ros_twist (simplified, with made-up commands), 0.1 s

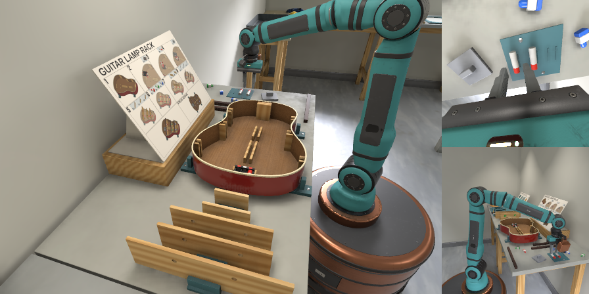R 497 -396 39, 0 0 -100, 95 -30 0, 30. Camera 635 788 549, 0 -80 -60, -100 1 -2

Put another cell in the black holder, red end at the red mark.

twist: {linear: {x: -0.003, y: 0.004, z: -0.037}, angular: {x: 0.01, y: 0.02, z: -0.04}}
gripper: {position: 0.030}
